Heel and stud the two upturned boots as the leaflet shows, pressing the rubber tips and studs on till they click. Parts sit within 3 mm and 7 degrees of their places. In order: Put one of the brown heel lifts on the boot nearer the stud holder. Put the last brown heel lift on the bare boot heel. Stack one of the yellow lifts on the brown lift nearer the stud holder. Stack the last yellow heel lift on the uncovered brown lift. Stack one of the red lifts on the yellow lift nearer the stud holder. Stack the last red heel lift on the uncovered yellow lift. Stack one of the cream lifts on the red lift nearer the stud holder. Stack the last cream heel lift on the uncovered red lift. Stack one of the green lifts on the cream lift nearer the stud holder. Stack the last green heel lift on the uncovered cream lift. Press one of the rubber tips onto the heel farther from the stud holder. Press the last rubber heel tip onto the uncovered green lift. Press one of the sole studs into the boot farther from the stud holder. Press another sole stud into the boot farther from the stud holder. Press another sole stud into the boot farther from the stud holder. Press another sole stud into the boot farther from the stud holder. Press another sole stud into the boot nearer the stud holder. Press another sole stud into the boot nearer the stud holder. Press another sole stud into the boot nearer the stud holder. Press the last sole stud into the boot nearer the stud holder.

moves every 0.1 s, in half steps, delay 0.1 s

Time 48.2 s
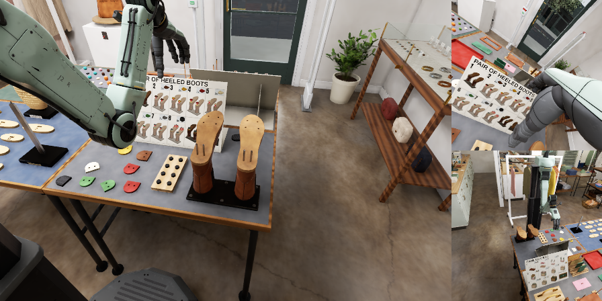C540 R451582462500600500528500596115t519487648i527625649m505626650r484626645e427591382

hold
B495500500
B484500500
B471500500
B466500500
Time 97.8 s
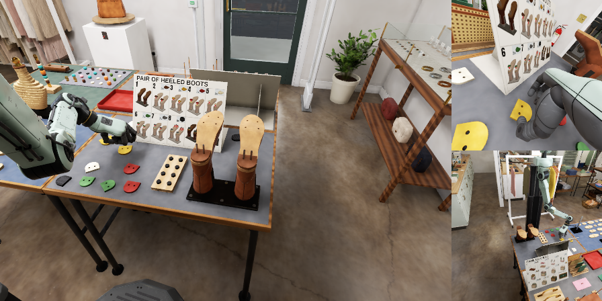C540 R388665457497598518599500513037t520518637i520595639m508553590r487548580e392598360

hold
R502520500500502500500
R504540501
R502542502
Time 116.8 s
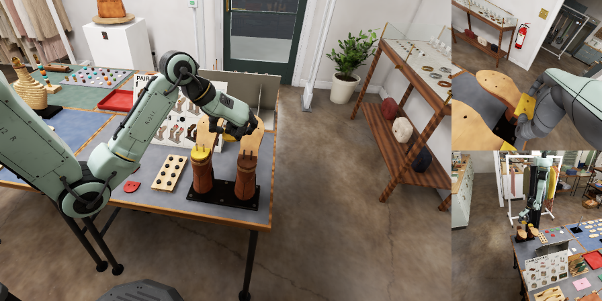C540 R508608396502598522599501488032t522522633i522590634m508554577r487552568e421603339

R551532473500510498500
R526530486497506496500
R509518495
R502506500500502498500
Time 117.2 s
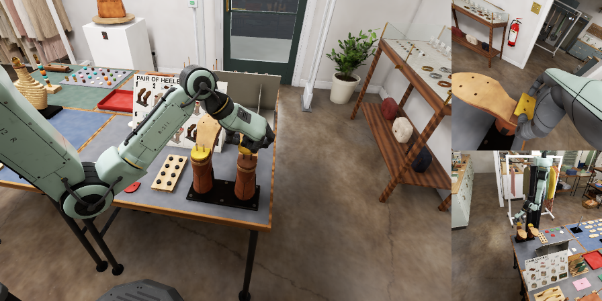C540 R517614390503598522598501482032t522522633i522590634m508554577r487552568e424602338

hold
hold
hold
hold
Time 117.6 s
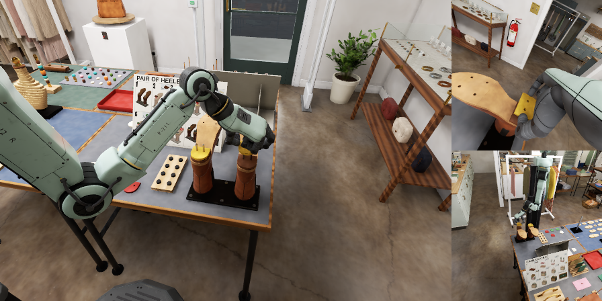C540 R518614390504598522598500481032t522522633i522590634m508554577r487552568e423603337

hold
R500502500500500502500
R500504500499500506500
R500506500497500510500
R502508500498500512500
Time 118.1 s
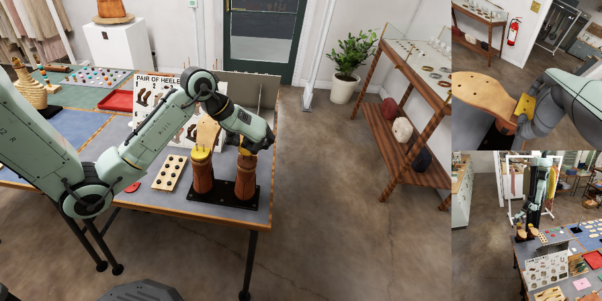C540 R517615391502598522598502481032t522522633i522590634m508554577r487552568e424602338

R502508500499500508500
R502510500
R502510498
R502510498
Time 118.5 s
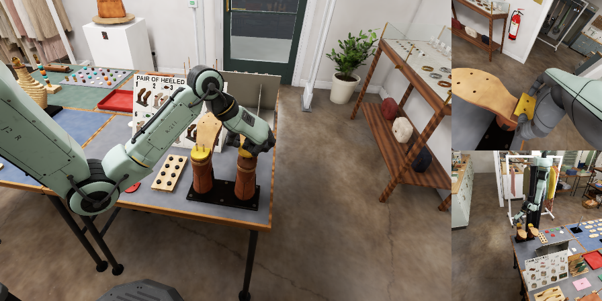C540 R518617391496598520598508481032t522522633i522590634m508554577r487552568e427602339

R500510500
R500510500
R500510500
R500510500
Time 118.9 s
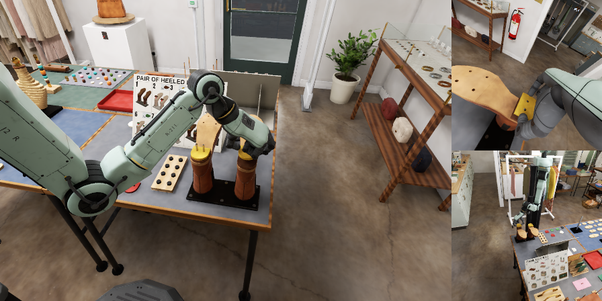C540 R518619390496598520598508481032t522522633i522590634m508554577r487552568e426602339

R500510500
R500510500i500494499m500500499r500500499
R500510500
R500510500
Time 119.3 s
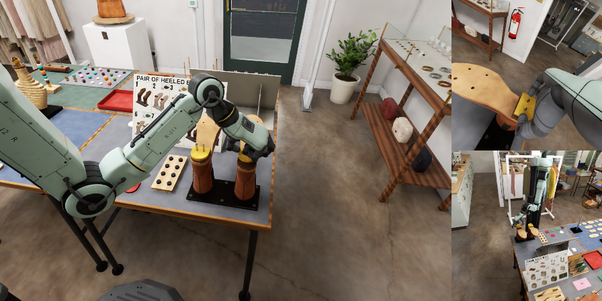C540 R518621390496598520598508481032t522522633i521590634m508554576r487552568e425602338

R500510500
R500510500
R500510500
R500510500
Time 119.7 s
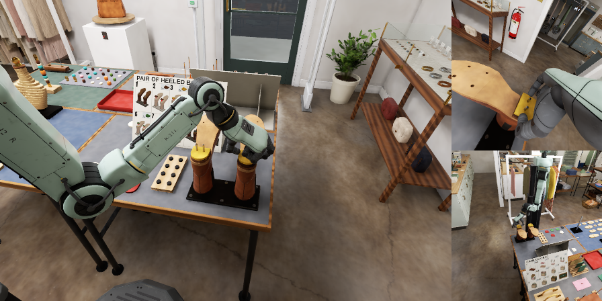C540 R518624390496598520598508481032t522522633i521590634m508554576r487552568e424602337

R500510500
R500510500
R500508500
hold
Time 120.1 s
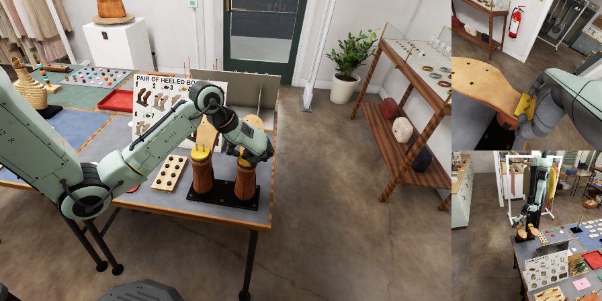C540 R518626390496598520598508481032t522522633i521590634m508554576r487552568e423603337

hold
R500502500t500504499i500497500
R500498500t499500500i500499500
R500494500t500499501i500500501
R500490500t499499502i500501502
R500480500i499501503
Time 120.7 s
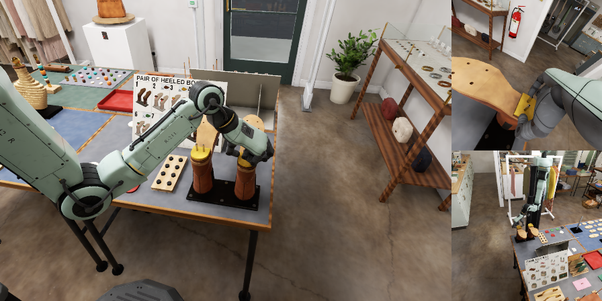C540 R518626390496598520598508481033t521521633i521591635m508554576r487552568e423603337

R500472500t499498505i499502504m500500501r500499501
R500470500i499502502m500499506r500498506
R498468500t500499500i500501499m500500507
R484460502500496500500m500500507r500499507
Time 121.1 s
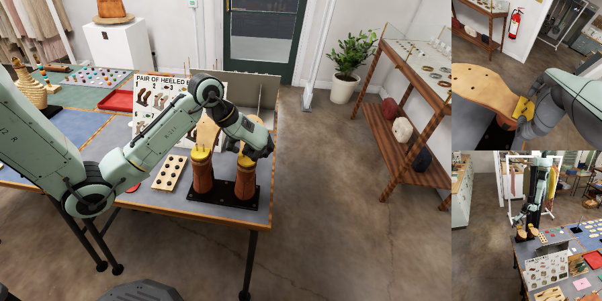C540 R518620390497598521598507481036t520519638i520593639m508554578r487550569e425602338

R466452504500490500500m500500507r500499506
R437460510498484500500m500499506r500499505
R411470516496478501500r500499503
R397478516490476499500m500499502r500500502
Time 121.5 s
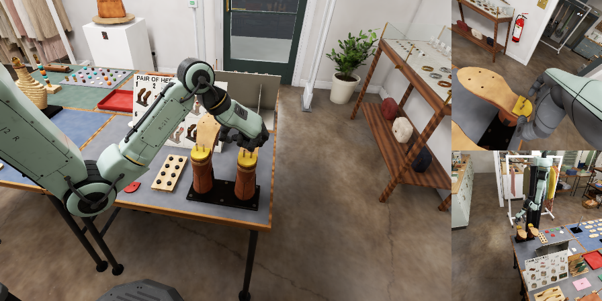C540 R510611391496598520599507488035t521519635i520593637m508553587r487549578e424602338

R393482516486474498500
R393484516483474496500
R395486514483476494500
R397494514485480496500
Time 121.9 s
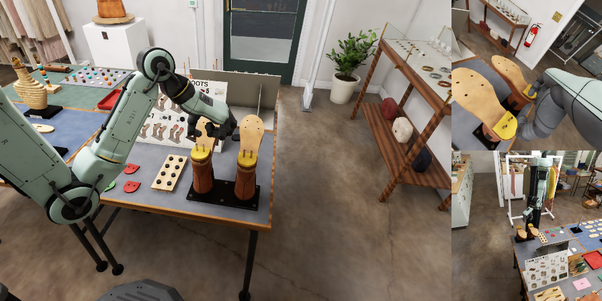C540 R487606394497599510600503506035t521519635i520593637m508552589r487549580e414604335

R399502515489484495500
R401516517492490499500
R401532517496494501500
R405546517500500502500
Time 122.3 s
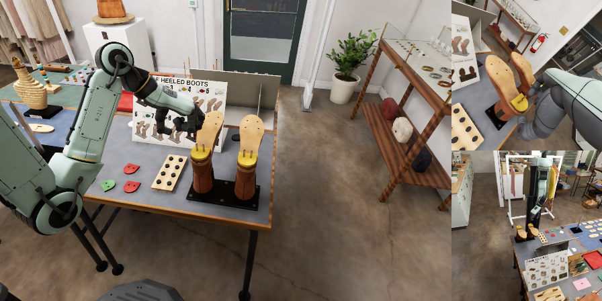C540 R465607397501600501599499517035t521519635i520593637m508552589r487549580e407605328

R412556518503504504500
R419568517504510503500
R428578518508514503500
R432584517511516505500
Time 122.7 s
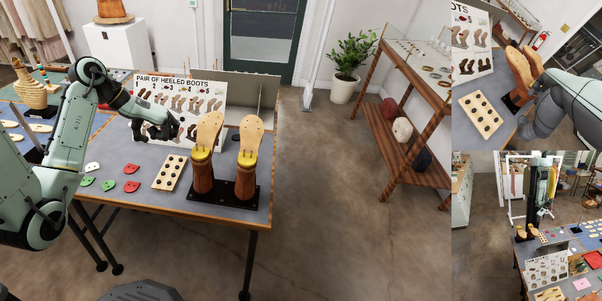C540 R446618401501600502599499513035t521519635i520593637m508552589r487549580e404604318

R435586515515518504500
R437588510514520502500
R434588507514520502500
R432586503512520502500
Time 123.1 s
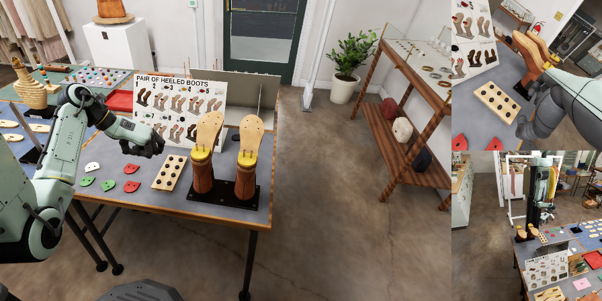C540 R432637404501599511600499500035t521519635i520593637m508552589r487549580e407604311

R432584501508520503500
R437582500504516501500
R445578499502514502500
R461562497501510504500
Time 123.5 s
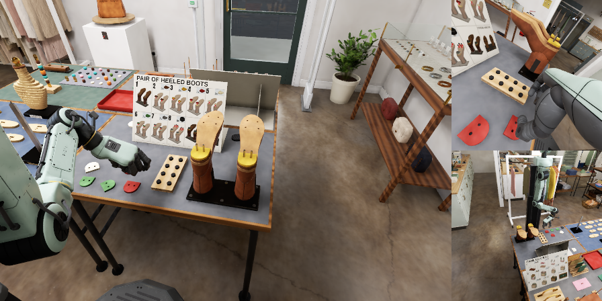C540 R417655405504598518599499485035t521519635i520593637m508552589r487549580e409604313

R480542499
R494524499
R498512498
R500506498
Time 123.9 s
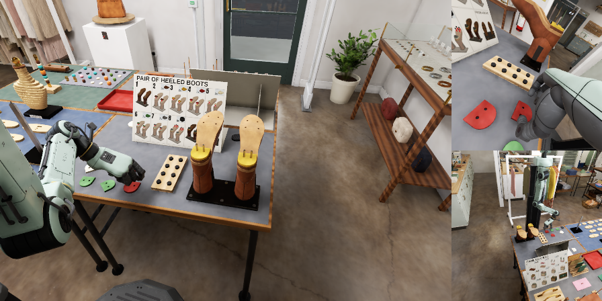C540 R412665405504598518598500481035t521519635i520593637m508552589r487549580e409604316

R500502500
hold
hold
R500518500
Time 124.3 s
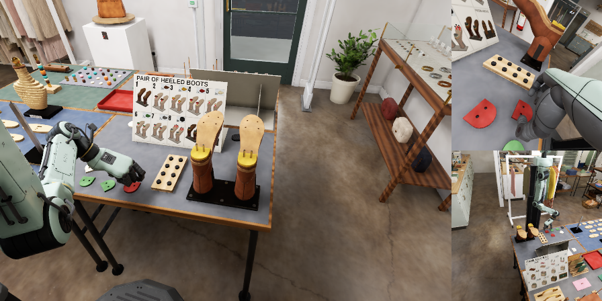C540 R412666405503598518598500481035t521519635i520593637m508552589r487549580e409604316

R500536500
R500540500
R500532500
R500526500
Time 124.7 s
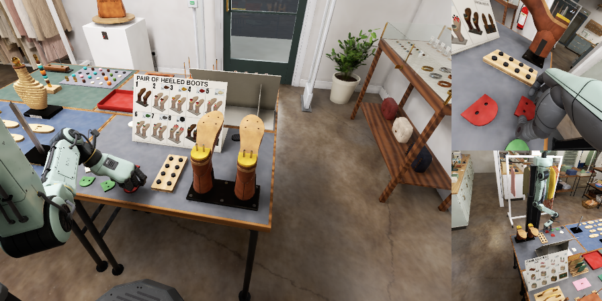C540 R412673405503598518598500481035t521519635i520593637m508552589r487549580e409604317

R500520500
R500510500
Rt501501497i501499497
Rt501505494i501495494
